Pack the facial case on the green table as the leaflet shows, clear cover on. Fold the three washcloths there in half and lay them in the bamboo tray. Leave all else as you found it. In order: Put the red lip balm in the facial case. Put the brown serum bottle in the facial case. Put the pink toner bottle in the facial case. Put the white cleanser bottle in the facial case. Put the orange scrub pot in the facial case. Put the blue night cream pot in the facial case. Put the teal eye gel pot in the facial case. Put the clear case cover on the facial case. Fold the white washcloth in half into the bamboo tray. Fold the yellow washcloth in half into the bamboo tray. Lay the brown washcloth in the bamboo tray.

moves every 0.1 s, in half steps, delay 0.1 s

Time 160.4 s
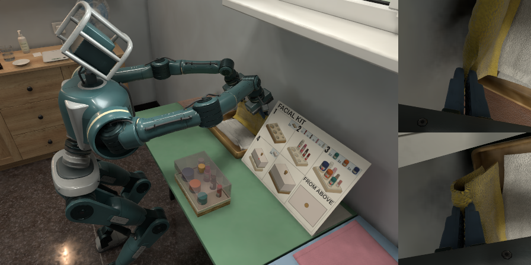C536 R578676514544587522422549460004e510623441 L557675557544587523422549461004e460635556

R484506490 L483506493
R480506489 L478506490
R477506488 L474508488e486490539
R477506488501500502500e496488480 L475508490e489492533
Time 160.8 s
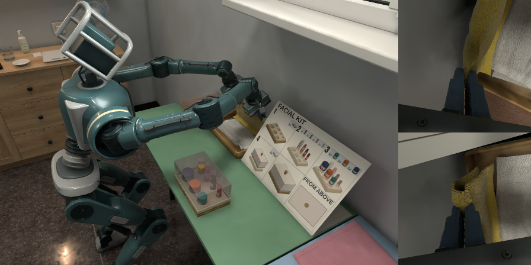C536 R575677512544587522423549461004e510622438 L554677555544587523422549461004e458636562

R477508488500500503500 L478506490498500501500
R478508487 L478508487
R480510489498500501500 L480510489
R481510490498500501500 L481512490498500501500
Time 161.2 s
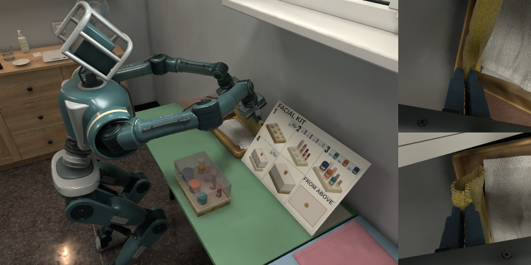C536 R570679510543588522422548461004e509620433 L549678553543587522422549460004e456635568

R482514492 L482512492
R482516492 L482514492
R482516492500500503500 L483516493501500502500
R485516492 L483518493500500503500
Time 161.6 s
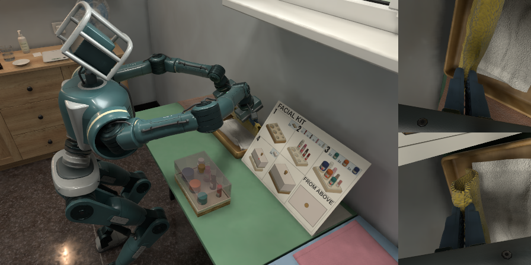C536 R566682508542588521421547460004e509620431 L545681551543588522422548460004e454635571

R485518492 L484518490
R485520492 L484520490
R485520492498500501500 L483520493
R485520492 L485520495498500501500
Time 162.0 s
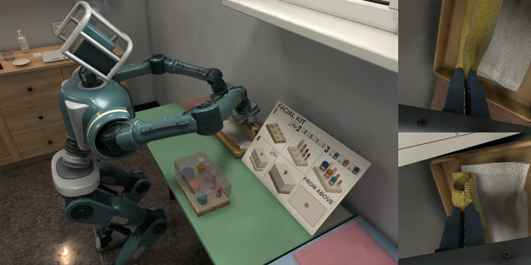C536 R563685506541589521421546460004e509621428 L542685549541589522421547460004e454637573

R485520492 L486518493
R484520490 L485518492
R482520492500500503500 L485520492500500503500
R483518493 L483520493
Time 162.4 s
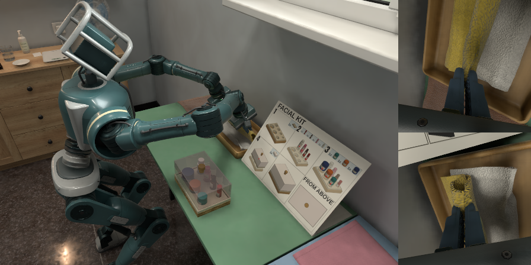C536 R560690505541589521421545460004e509622426 L539689547541589521421546460004e453639575

R485518492 L484518490
R485518492498500501500 L484518490498500501500
R485518492497500503500 L485518492
R485520492 L483518493500500503500e497502505
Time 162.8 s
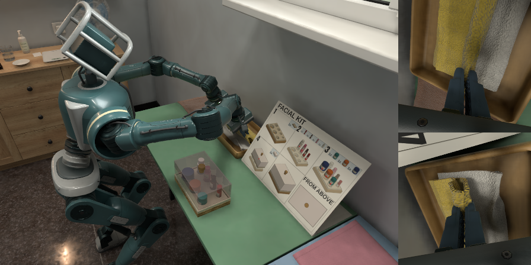C536 R556693503539590520420544460004e509623424 L535693546539590520420544459004e452640577

R485520492500500503500 L483518493500500503500e497502505
R482518492500500503500 L485518492e497504505
R485518492 L485520492498500501500e497506505
R485518492498500501500 L485518492497500503500
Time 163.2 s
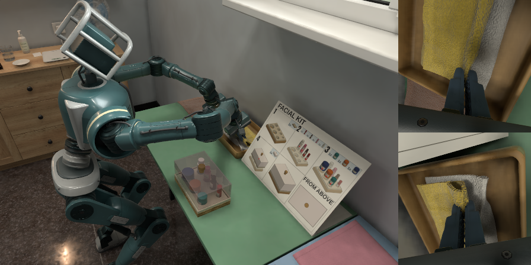C536 R553697501537591519419542459004e509623423 L532697544538590520419543459004e452641578

R485518492498500504500 L485516492
R486514493 L486514493500500503500
R489514494 L488514495
R492510497 L492510497
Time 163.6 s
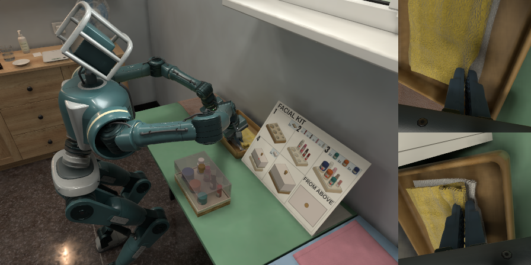C536 R550701500536591519418541459004e509625422 L529700543536591519419541459004e451643579

R496506498498500501500 L496506498498500501500
hold
hold
hold
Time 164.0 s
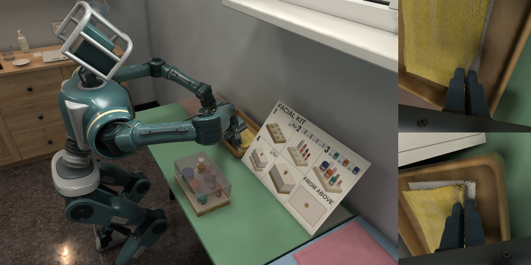C536 R549702499536592518418540459004e509625422 L528702542536591519418540459004e451643579

R500500500500500500510 L500500500500500500510
R500500500500500500509 L500498500500500500509
hold
hold
